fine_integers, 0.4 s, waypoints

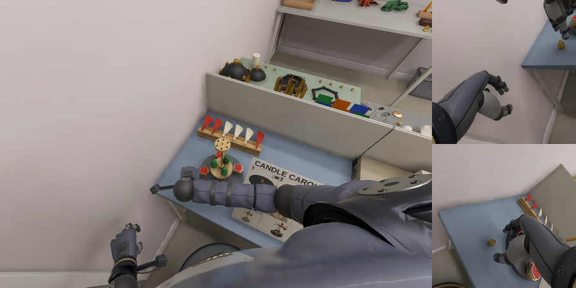R 448 -28 831, 0 0 -100, 95 -30 0, 36, tips 15 12 126, 16 84 127, 6 43 86, -10 40 66, -21 39 60. L 310 200 842, 26 2 -97, -96 -8 -26, 30, tips 15 -24 124, 23 -69 125, 7 -69 125, -10 -40 66, -21 -39 60. Base. Head -21 55. Camera 117 -26 1574, 53 -21 -82, -36 -93 0
44820,-2769,83123,-25286,-18611,-2,3607,1475,1221,12572,1622,8356,12673,575,4301,8583,-952,4001,6599,-2095,3864,5979,30961,20048,84158,-21676,19872,-2641,3014,1466,-2386,12419,2333,-6891,12544,651,-6909,12528,-1011,-3989,6604,-2131,-3883,5960,0,0,0,-3717,9662

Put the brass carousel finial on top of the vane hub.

44751,-2712,83098,-25285,-18609,-5,9600,1463,-1217,12287,2335,10547,12399,610,10564,12501,-959,4021,6538,-2071,3863,5976,30963,20038,84161,-21644,19844,-2558,3013,1470,-2408,12393,2319,-6903,12538,654,-6913,12524,-1018,-3987,6602,-2100,-3893,5966,0,0,-3,-3691,9662
